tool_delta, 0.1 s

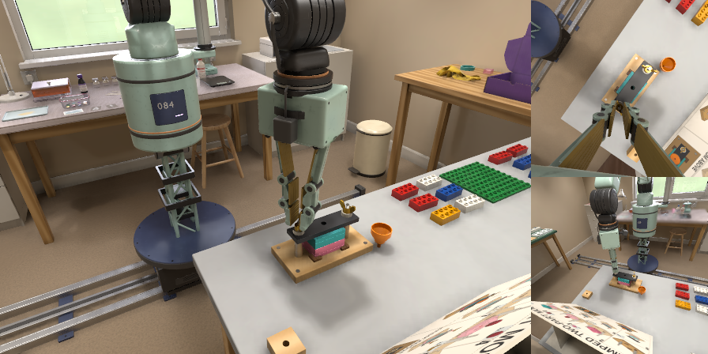R 51 380 527, 0 100 0, 83 0 -56, 17. Camera 500, -2 49 87, 100 3 0

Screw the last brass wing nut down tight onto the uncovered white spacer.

R500500500500500503511
